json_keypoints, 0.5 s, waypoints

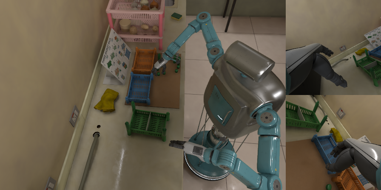R 330 -443 170, 2 1 -100, 100 -4 2, 35, tips 15 22 124, 21 72 126, 4 73 125. L 483 201 395, 18 -51 -84, -79 44 -43, 96, tips 16 13 123, 21 -104 125, 4 -107 125. Base. Camera 749 546 1418, -16 -56 -81, -93 35 -6
{"right": {"points": [327.4, -444.2, 290.4, 301.9, -442.3, 169.9, 357.2, -444.3, 170.9], "thumb": [14.7, 21.9, 124.2], "index": [20.7, 72.1, 125.5], "middle": [4.1, 72.6, 125.1]}, "left": {"points": [461.9, 261.8, 495.9, 437.7, 226.8, 369.6, 528.9, 175.5, 419.6], "thumb": [15.5, 12.5, 122.7], "index": [20.9, -104.2, 124.7], "middle": [4.4, -106.7, 125.3]}, "base": [0.0, 0.0, 0.000]}

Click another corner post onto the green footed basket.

{"right": {"points": [187.1, -581.4, 267.0, 160.1, -579.6, 146.9, 215.7, -581.7, 147.2], "thumb": [14.9, 21.9, 124.5], "index": [20.7, 72.0, 125.6], "middle": [4.1, 72.7, 125.0]}, "left": {"points": [461.8, 261.7, 496.0, 437.6, 226.8, 369.6, 528.9, 175.5, 419.6], "thumb": [15.6, 12.2, 122.4], "index": [21.5, -105.4, 124.2], "middle": [4.5, -106.6, 125.0]}}
